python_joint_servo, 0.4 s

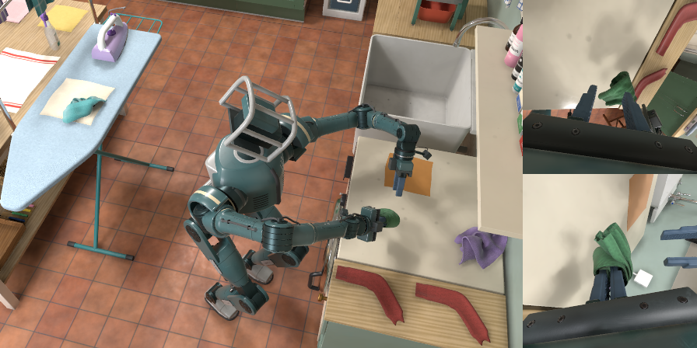R joints 121 3 -127 93 11 0 173, 491 174 951, 30 80 -53, -32 60 73, 4. L joints 74 63 -43 102 101 -95 74, 472 278 1009, 25 -43 -86, 49 -71 50, 42. Torso joints 281. Base. Camera 739 -856 2458, -37 49 -79, 79 61 0
right.servo_j([2.119, 0.056, -2.221, 1.630, 0.195, 0.005, 3.026])
right.gripper.move(0.004)
left.servo_j([1.285, 1.092, -0.754, 1.772, 1.756, -1.658, 1.285])
left.gripper.move(0.042)
torso.move(0.281)
base.move(0.000, 0.000, 0.000)

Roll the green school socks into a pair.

right.servo_j([2.115, 0.056, -2.220, 1.630, 0.194, 0.003, 3.025])
left.servo_j([1.371, 0.992, -0.837, 1.618, 1.789, -1.782, 1.482])
torso.move(0.282)
